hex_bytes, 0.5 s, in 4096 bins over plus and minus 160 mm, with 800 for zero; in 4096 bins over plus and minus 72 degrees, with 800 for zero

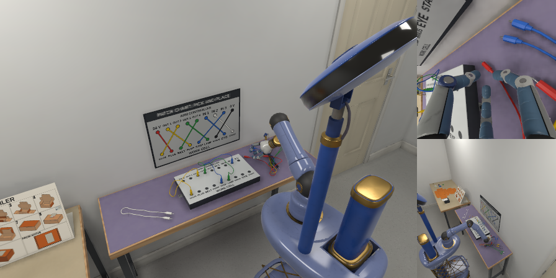R 234 1107 1410, -68 67 30, 62 74 -27, 27, tips 0 -21 146, 18 11 147, -19 11 147. Base. Camera 1157, -3 57 82, 100 6 0

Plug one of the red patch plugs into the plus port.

80C806A4A8017C47CDCFA800800800800800800800800800800800800
